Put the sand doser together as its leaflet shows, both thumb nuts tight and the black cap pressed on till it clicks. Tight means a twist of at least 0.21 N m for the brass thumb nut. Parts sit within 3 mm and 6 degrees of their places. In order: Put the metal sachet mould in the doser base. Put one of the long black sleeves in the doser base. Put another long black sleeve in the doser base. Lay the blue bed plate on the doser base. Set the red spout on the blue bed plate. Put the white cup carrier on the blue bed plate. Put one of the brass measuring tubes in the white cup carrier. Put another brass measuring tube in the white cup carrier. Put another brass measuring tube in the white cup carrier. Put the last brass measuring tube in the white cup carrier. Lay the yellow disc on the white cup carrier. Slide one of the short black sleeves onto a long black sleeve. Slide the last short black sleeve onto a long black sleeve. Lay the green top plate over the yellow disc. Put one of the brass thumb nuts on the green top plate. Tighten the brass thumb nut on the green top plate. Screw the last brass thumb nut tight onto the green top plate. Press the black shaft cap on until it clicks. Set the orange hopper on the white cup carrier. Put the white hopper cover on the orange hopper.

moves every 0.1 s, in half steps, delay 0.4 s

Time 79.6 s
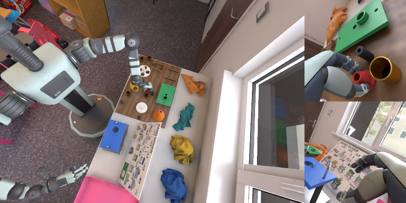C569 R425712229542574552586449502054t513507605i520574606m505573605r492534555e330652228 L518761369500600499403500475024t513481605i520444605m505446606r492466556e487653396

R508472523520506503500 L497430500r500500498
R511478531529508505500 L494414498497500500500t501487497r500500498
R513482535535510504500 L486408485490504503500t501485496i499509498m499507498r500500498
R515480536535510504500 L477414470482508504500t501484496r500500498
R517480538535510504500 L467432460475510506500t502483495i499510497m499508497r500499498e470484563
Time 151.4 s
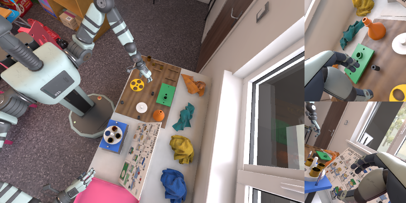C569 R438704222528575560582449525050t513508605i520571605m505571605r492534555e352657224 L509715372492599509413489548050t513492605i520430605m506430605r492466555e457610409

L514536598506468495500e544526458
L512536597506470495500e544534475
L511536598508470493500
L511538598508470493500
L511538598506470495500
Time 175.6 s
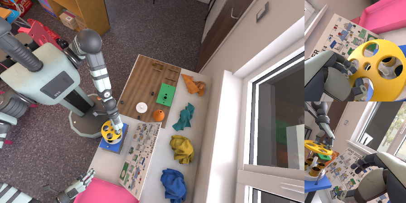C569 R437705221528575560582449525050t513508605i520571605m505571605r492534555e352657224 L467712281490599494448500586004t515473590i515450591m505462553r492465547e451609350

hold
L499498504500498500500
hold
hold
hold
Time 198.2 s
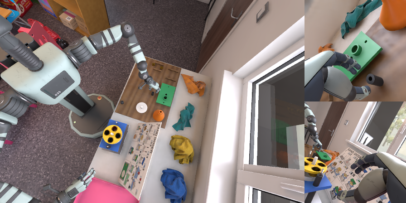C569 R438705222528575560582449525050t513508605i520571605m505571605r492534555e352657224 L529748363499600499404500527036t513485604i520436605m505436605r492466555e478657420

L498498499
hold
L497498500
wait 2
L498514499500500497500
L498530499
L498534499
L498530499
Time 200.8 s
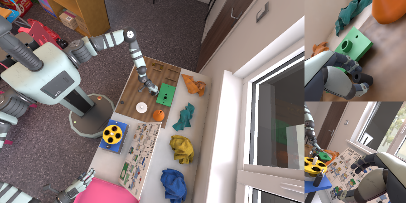C569 R438704222528575560582449525050t513508605i520571605m505571605r492534555e352657224 L529758362501600499404501527022t513479604i520444605m505445605r492466555e482660414

Lt501491498i499502499m500504498r500500499
Lt501487497i499503499m500506498r500500497
Lt501489497m500505498
L499486502i499505499
L499466502t500491498i499505498r500500498e491496518
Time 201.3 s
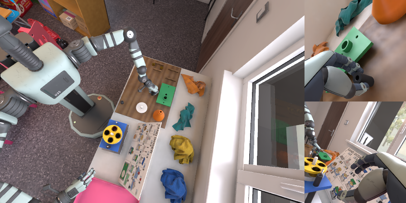C569 R438704222528575560582449525050t513508605i520571605m505571605r492534555e352657224 L529758362501600499404501527018t513479605i520449606m505447605r492466555e482660414

L489450492r500500498e488486519
L470444470e498478499
L453444449501498498500t501489497m500506498r500500498
L443450437501496498500
L436456432500496500500
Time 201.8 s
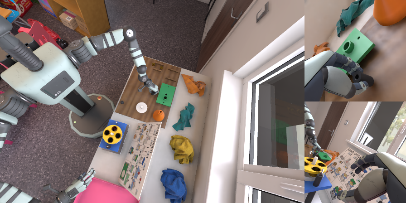C569 R438704222528575560582449525050t513508605i520571605m505571605r492534555e352657224 L529755362501600499404501527016t513476604i520448605m505448605r492466552e481660417

L433456432500496500500r500499498
L435454431500496500500t501488497i499505499
L436456432500496500500m499507497
L433454432499496502500t501487496i499506498r500499499
L435454433499496502500e490458397
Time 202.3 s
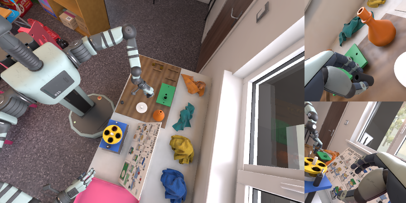C569 R438705222528575560582449525050t513508605i520571605m505571605r492534555e352657224 L516741348501600499403502525016t513476604i520448605m506448605r492466549e483651409

L437452435500496500500r500499499e476452392
L437450435500496500500t501490497i499505498m500506497e454430388
L435450436500496500500t501491498i499504499m500505498e442428398
L435450436500496500500e434436412
L437450437499496502500e430444427
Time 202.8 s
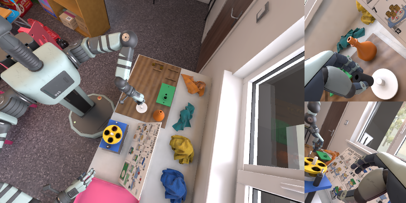C569 R438705222528575560582449525050t513508605i520571605m505571605r492534555e352657224 L499729330502600499402502522015t513476604i520448605m505448605r492464547e484639382

L439448439500496503500
L439448439e430462450
L440448437500498500500e422462454
L443460442500496500500
L452484454t500490497i500505499
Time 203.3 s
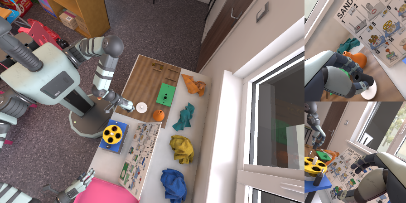C569 R438705221528575560582449525050t513508605i520571605m505571605r492534555e352657224 L482715311502600499402502518016t513476604i520448605m505448605r492464546e468620356

L469508471t500489497m500506498
L487526490
L497526500i499505498
L500512503
L499502504
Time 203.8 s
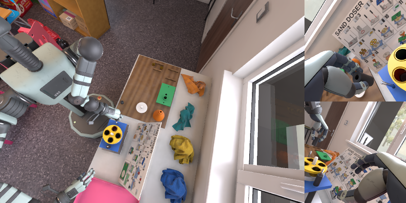C569 R437704222528575560582449525050t513508605i520571605m505571605r492534555e352657224 L467705295502600500401502515016t513476604i520448605m505448605r492464546e451613343

hold
hold
hold
hold
L502500504
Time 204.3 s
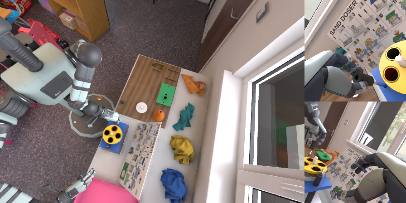C569 R438705222528575560582449525050t513508605i520571605m505571605r492534555e352657224 L465709293502600500401502515015t513476604i520448605m505448605r492464546e450616339

hold
hold
hold
L502508504
L504516505503500500500
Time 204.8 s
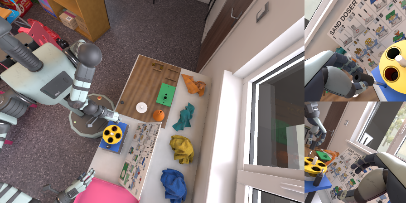C569 R438705222528575560582449525050t513508605i520571605m505571605r492534555e352657224 L465709293502600500401502515015t513476604i520448605m505448605r492464546e450616339

L502514504
L500512503
L498516503
L498524503
L499532504
L499538504
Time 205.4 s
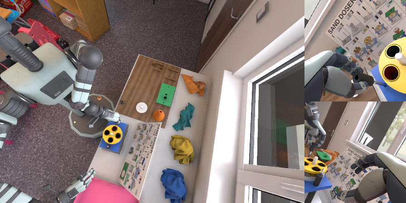C569 R438705222528575560582449525050t513508605i520571605m505571605r492534555e352657224 L466712293502600502401501515015t513476604i520448605m505448605r492464546e451617338

L499542502
L500540503t501491497i499504499
L499538504
L499532504
L498518503
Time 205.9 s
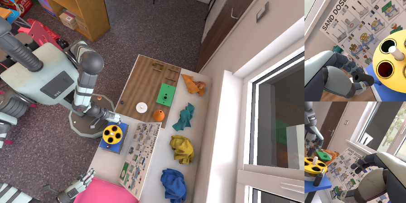C569 R438705222528575560582449525050t513508605i520571605m505571605r492534555e352657224 L466720294502600501401501515015t513476604i520448605m505448605r492464546e451622334

hold
hold
hold
hold
L498500503
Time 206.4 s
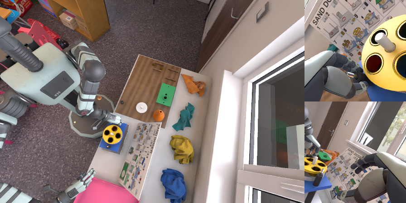C569 R438705222528575560582449525050t513508605i520571605m505571605r492534555e352657224 L466729293502600502401502515016t513476604i520448605m505448605r492464546e452628329

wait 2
Lt500495499i500502499m500503498
Lt500501500i500501500m500501500
Li500499500m500499500
Lt500501500
Lt500501500i500499500m500499500
Li500499500m500499500
Lt500505500i500495500m500495500
Lt500505500i499492499m500491499r500501504
Li499494500r500502506
Lt499501500m500496500r500502507
L500486503m500500501
L500466503m500501500r500500503
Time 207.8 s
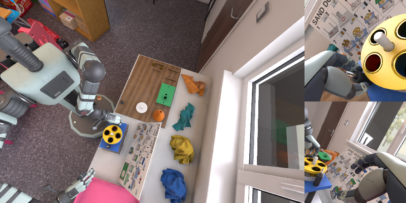C569 R438705222528575560582449525050t513508605i520571605m505571605r492534555e352657224 L466729294502600502401501515022t513479604i520444605m505445606r492464546e452629329

L504446508m500501500
L511430518500504500500e514454548
L531444539500514500500r500500501
L553476563499524502500
L564498578499528502500
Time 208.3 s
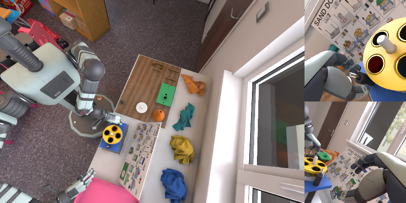C569 R438705222528575560582449525050t513508605i520571605m505571605r492534555e352657224 L466726293502600501401501515031t513482604i520438605m505438606r492466554e452626331

L566504582500530500500
L566506582500530500500
L566506582500530500500e568528649
L570508580500532500500e559548667
L575512577500532500500e539562667
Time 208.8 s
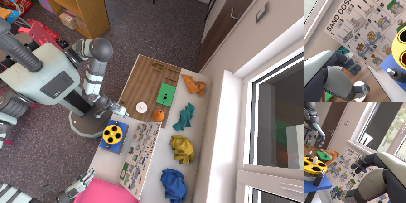C569 R438704222528575560582449525050t513508605i520571605m505571605r492534555e352657224 L476715306501600501405501530031t512482604i520438605m505439605r492466556e462617351

L579516572500530500500e519572657
L581520566500532500500
L582524557500532500500
L585528550500532500500
L586532542500530500500
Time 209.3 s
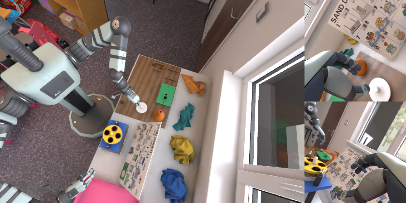C569 R438704222528575560582449525050t513508605i520571605m505571605r492534555e352657224 L494718327501600500418500557031t512482604i520438605m505439605r492466556e477626393

L586536535500530500500
L587536531500530500500
L586536525500528500500
L588538524498528499500
L588538524498528499500
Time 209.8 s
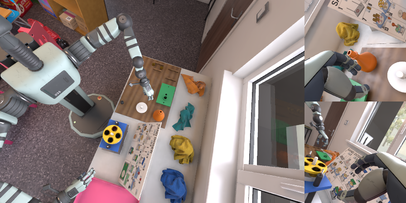C569 R438704222528575560582449525050t513508605i520571605m505571605r492534555e352657224 L517725341500600499437500578031t512482604i520438605m505439605r492466556e477643417

L585538524500526500500
L577538521500522500500
L554538515498516499500
L521538508498508499500
L504526505
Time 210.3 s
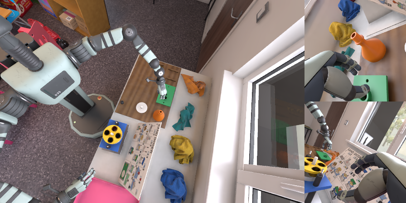C569 R438704222528575560582449525050t513508605i520571605m505571605r492534555e352657224 L542736349499600499461500592031t512482604i520438605m505439605r492466556e484651405

L499510504
hold
L497498500
hold
Lt500504501i500497500m500496500
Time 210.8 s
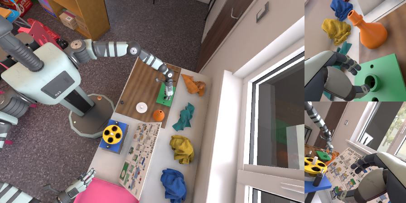C569 R438704222528575560582449525050t513508605i520571605m505571605r492534555e352657224 L554746352499600499474500596031t512482604i520438605m505439605r492466556e488667393

Lt500508501i500493500m500493500
Lt500510500i500491500m500490500
hold
hold
hold
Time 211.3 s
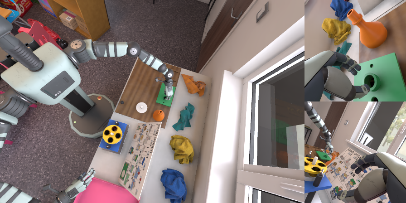C569 R438704222528575560582449525050t513508605i520571605m505571605r492534555e352657224 L554747352499600499473500596032t512483604i520438605m505438605r492466556e488667393

hold
hold
L497506500
L499520502
L500530500501502498500
L498530499
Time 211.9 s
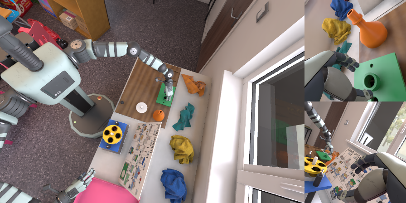C569 R438704222528575560582449525050t513508605i520571605m505571605r492534555e352657224 L554747352499600499473500596051t512492604i520429605m505428605r492466556e488667393

L497526500
L496524502
L496518502
hold
hold
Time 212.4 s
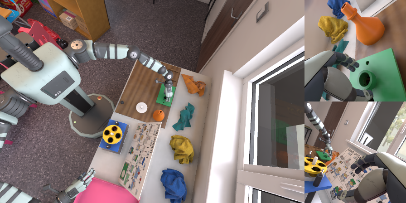C569 R438704222528575560582449525050t513508605i520571605m505571605r492534555e352657224 L555752352500600500474500597051t512493604i520429605m505428605r492466556e488673391

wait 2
Lt500497500i500501500m500502500
Lt500494500i500505500m500505500
Lt500494500
Lt500495500i500505500m500505500
Lt500496500i500505500m500505500
Lt500496500i500505500m500505500
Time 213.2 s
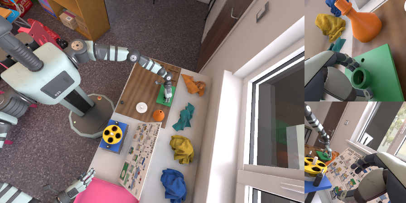C569 R438704222528575560582449525050t513508605i520571605m505571605r492534555e352657224 L555756352500600500474500597051t512492604i520429605m505428605r492466556e488677390

Lt500496500i500505500m500505500
Lt500501500i500505500m500505500
Li500501500m500505500
Lt501494499i500503499m500502499
Lt502479496i499508498m500506498r500500498
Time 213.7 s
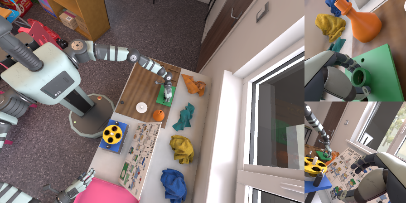C569 R438704222528575560582449525050t513508605i520571605m505571605r492534555e352657224 L555756352500600500474500597036t512485604i520437605m505436605r492466556e488677390

Lt503468490i499514496m499511495
L497494500t503467489i499515496m499513495r500500497
L497476498i498517496m499515495
L498450499r500500498
L496422499r500500498
L491404498i498517495r500500498
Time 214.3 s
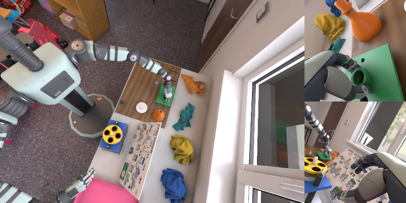C569 R438704222528575560582449525050t513508605i520571605m505571605r492534555e352657224 L555756352500600500474500597031t513483604i520439605m505439605r492466554e488677390

L482398491
L468400483t503468488r500500498e485416529
L448410476501500498500
L433424469
L422440464503498500500r500499498
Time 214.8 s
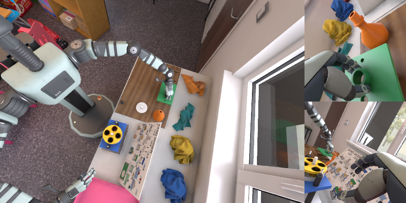C569 R438704222528575560582449525050t513508605i520571605m505571605r492534555e352657224 L554742352500600500474500597030t513483604i520439605m504440605r492466551e488663394

L416454459
L411462455
L408466456
L409468454503500500500r500499499
L411468452
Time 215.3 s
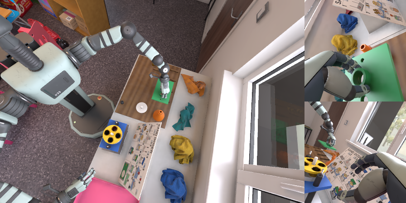C569 R438704222528575560582449525050t513508605i520571605m505571605r492534555e352657224 L540721345501600500473500596030t512483604i520440605m504440605r492466549e482641404

L413470446501498498500e492476487
L415472443
L417476440502500501500
L420478437502500501500
L422480431
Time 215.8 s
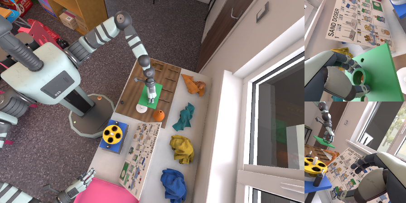C569 R438704222528575560582449525050t513508605i520571605m505571605r492534555e352657224 L515712332501600502473499596030t512483604i520440605m504440605r492464547e476631408

L424482428501498498500
L428486426
L431486423
L435490421502500501500
L439490419e480490404
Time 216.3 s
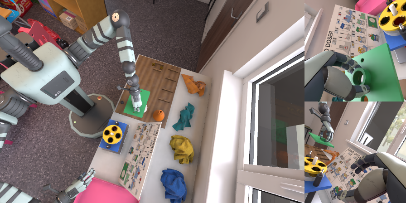C569 R438705222528575560582449525050t513508605i520571605m505571605r492534555e352657224 L493706314502600503471498596030t512483604i520440605m504440605r492464547e475623396

L440492417500498500500e474496405
L441492415501498498500e467498405
L440492417
L440496420
L451510433500500500500
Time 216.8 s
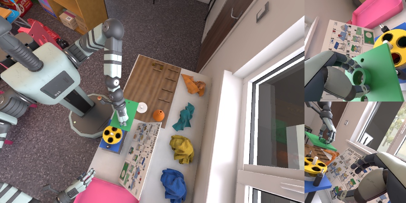C569 R438704222528575560582449525050t513508605i520571605m505571605r492534555e352657224 L475704292502600505470496595030t512483604i520440605m504440605r492464547e470616372

L463524449
L481532476500498500500
L495534496
L501520506
hold
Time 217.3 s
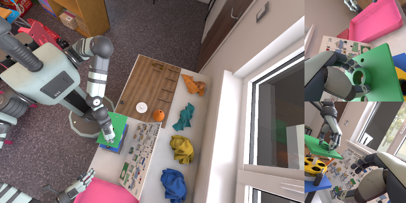C569 R437705221528575560582449525050t513508605i520571605m505571605r492534555e352657224 L460704269503600506469495595030t512483604i520440605m504440605r492464547e460617348

hold
hold
L499502502498502496500
L499506504495502496500
L498508506495502496500
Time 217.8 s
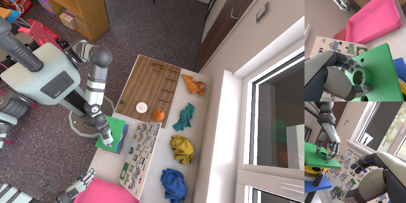C569 R438705222528575560582449525050t513508605i520571605m505571605r492534555e352657224 L458711265502600506469495595030t512483604i520440605m504440605r492464547e459620342

L499508504
L498508503498500499500
L499506502498500499500
L499506504
L499506504
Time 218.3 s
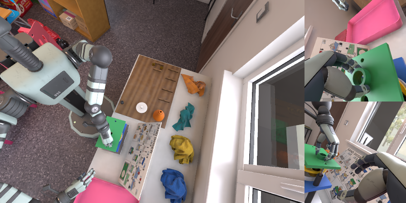C569 R438705222528575560582449525050t513508605i520571605m505571605r492534555e352657224 L458712266505600503470498595030t512483604i520440605m504440605r492464547e459621342

L500508503
L500510503
L499516504
L499520504
L499520502
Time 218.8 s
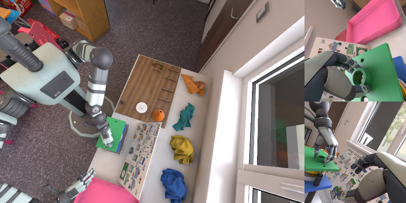C569 R438705222528575560582449525050t513508605i520571605m505571605r492534555e352657224 L458715266505600502470499595030t512483604i520440605m504440605r492464547e460622341

L499518502
L499510504
Lt502468488m501515494
hold
hold
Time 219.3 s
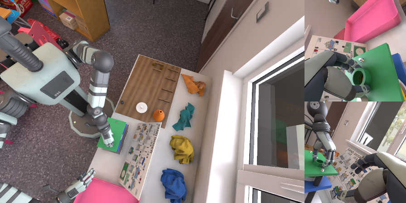C569 R438705222528575560582449525050t513508605i520571605m505571605r492534555e352657224 L458720265506600502470499595030t512483604i520440605m504440605r492464547e460625339

L498500503t501483496i498509498m500508497
Lt500499500i499500500m499500500
Lt500501500i500499500m499500500
Lm499500500
Lt500500499i500499500m500499500
Lt500501500i500499500
Lt500504500i500495500m500495500
Lt501507500i500491500m501492499r500501504
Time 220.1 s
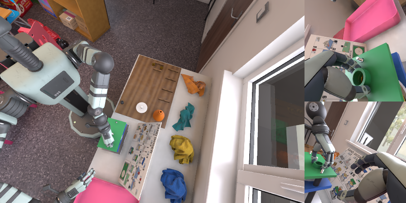C569 R438705222528575560582449525050t513508605i520571605m505571605r492534555e352657224 L458721266506600502470500595034t512485605i520438605m504438606r492464547e461626338

L500500503t501504500i500491500r500501505
Li500492500m501498500r500500505
L502488501t500499500i500495500m500502500r500501505
L500464503
L510450517i500502500r500501503
L526452545500498500500i500505500
L544466568500496500500i500505500e533478570
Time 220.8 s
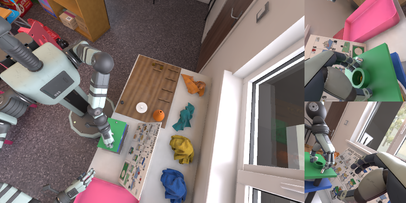C569 R438705222528575560582449525050t513508605i520571605m505571605r492534555e352657224 L458721266506600502470499595048t513490604i520429605m505430605r492465551e461626338

L554482584499494502500
L558492592499494502500i500502500
L558494592500494500500
L557494591500494500500
L557494593500494500500
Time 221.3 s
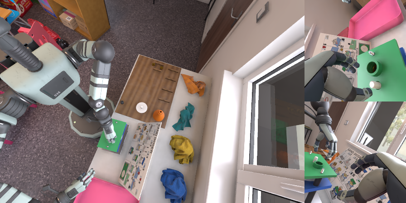C569 R437704222528575560582449525050t513508605i520571605m505571605r492534555e352657224 L463711274506600502468499595045t513489604i520431605m505432605r492466555e463619350

L559494595500494500500
L559494595500494500500e517518603
L559496595500494500500e512526604
L556500595502494501500
L552502597502494501500
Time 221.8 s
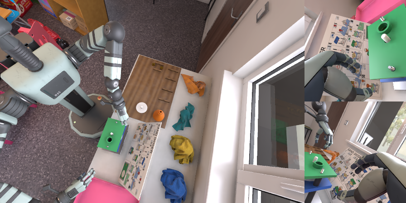C569 R438705222528575560582449525050t513508605i520571605m505571605r492534555e352657224 L479710299505600502463500593044t513489604i520432605m505432605r492466555e472618376

L550504596500494500500
L551508599500494500500
L548512599500494500500
L541514589500494500500e479556577
L528512569e486568562
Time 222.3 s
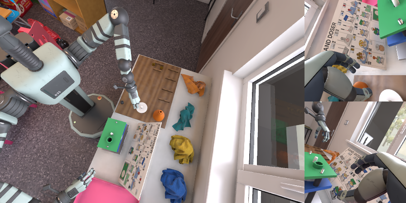C569 R438704222528575560582449525050t513508605i520571605m505571605r492534555e352657224 L494709324503600501458500591044t513489604i520432605m505432605r492466555e473624405

L520510553502498501500e495614559
L519510552502496501500e497640548
L523514565502494501500e487644533
L528520582500494500500e477628520
L528528596502494501500e466594519
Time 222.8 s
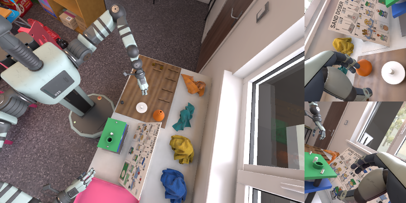C569 R438704222528575560582449525050t513508605i520571605m505571605r492534555e352657224 L505713348503600500454501589044t513489604i520432605m505432605r492466555e467640429

L528532602502494501500e462554521
L528532602502494501500e462522524
L527536601503494500500e465506523
L525538596501494498500e468496523
L525540596500494500500
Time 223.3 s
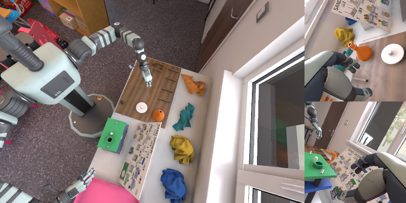C569 R438704222528575560582449525050t513508605i520571605m505571605r492534555e352657224 L513718366502600500451501587044t513489604i520433605m505432605r492466555e461678439

L523540595500494500500
L520540596500494500500
L520542596
L522540594501496498500
L522540594502494501500
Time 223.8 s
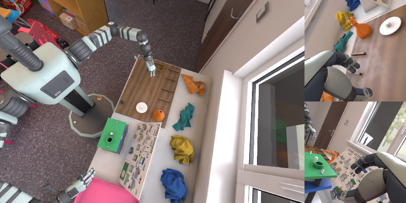C569 R438704222528575560582449525050t513508605i520571605m505571605r492534555e352658224 L520729393501600500446501584044t513489604i520433605m505432605r492466555e451682445

L523542592500494500500
L521542588500494500500
L520540583501494498500
L516536565
L507536533501498498500
